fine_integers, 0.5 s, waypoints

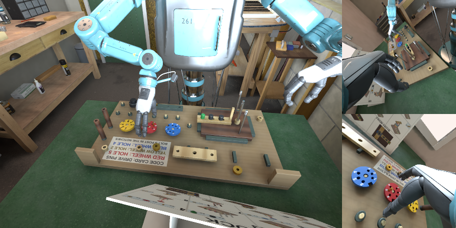R 485 -153 856, 2 -1 -100, 98 -18 2, 96, tips 15 -13 123, 24 104 125, 7 106 125. L 459 323 982, 0 0 -100, -20 98 0, 42, tips 15 -18 125, 24 -75 126, 6 -75 125. Base. Camera 925 5 1306, -74 -12 -66, -14 99 -3
48502,-15332,85584,23984,19978,221,9600,1539,-1261,12289,2351,10423,12482,676,10632,12538,45861,32268,98232,3099,-31241,-2,4164,1504,-1835,12453,2398,-7497,12552,622,-7500,12528,0,0,0

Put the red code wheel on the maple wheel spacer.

48485,-15323,83968,23986,19981,212,7051,1535,270,12437,2333,8791,12506,667,8952,12535,45866,32272,98199,3100,-31241,-3,4199,1512,-1796,12466,2424,-7482,12572,618,-7547,12567,-10,-17,1
